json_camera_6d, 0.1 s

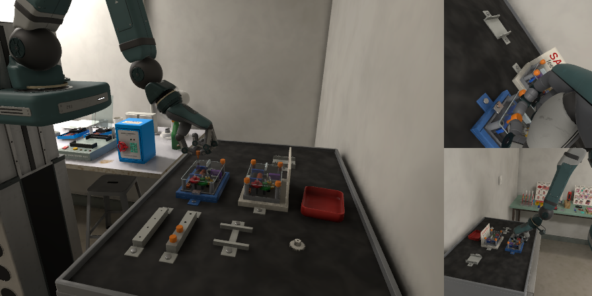R -59 23 709, 3 98 19, 99 0 -13, 0, tips 17 35 106, 20 56 108, 7 44 64. Base. Camera 315, 1 -94 -33
{"arm": {"position": [-0.059, 0.023, 0.709], "rotation": [0.124, -0.188, 0.974, 0.992, -0.005, -0.127], "gripper": 0.000, "thumb": [0.017, 0.035, 0.106], "index": [0.020, 0.056, 0.108], "middle": [0.007, 0.044, 0.064]}, "base": [0.000, 0.000, 0.000]}

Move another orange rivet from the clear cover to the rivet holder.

{"arm": {"position": [-0.059, 0.025, 0.691], "rotation": [0.158, -0.186, 0.970, 0.987, 0.007, -0.159], "gripper": 0.000, "thumb": [0.018, 0.039, 0.105], "index": [0.020, 0.052, 0.105], "middle": [0.007, 0.044, 0.063]}, "base": [0.000, 0.000, 0.000]}
